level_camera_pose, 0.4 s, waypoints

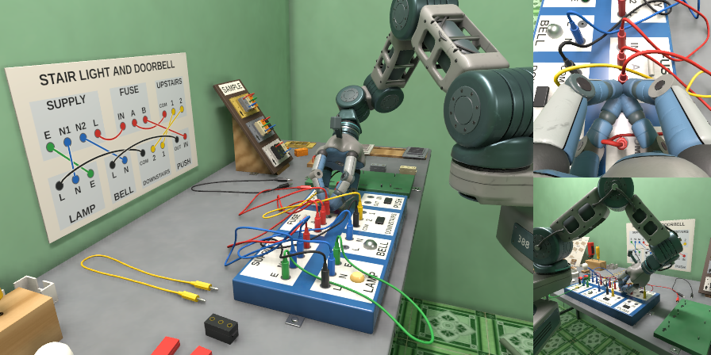R 119 329 770, -31 65 -69, -46 54 71, 1, tips 0 -12 158, 13 0 159, 0 8 157, -9 0 157. Base. Camera 396, -2 33 94, 100 5 0
R530582442469565431454554571001t500500500i500500500m500500500r500500500 B500500500

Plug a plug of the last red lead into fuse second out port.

R529583443469566431455553571017t500494500i505500498m500509501r491500501
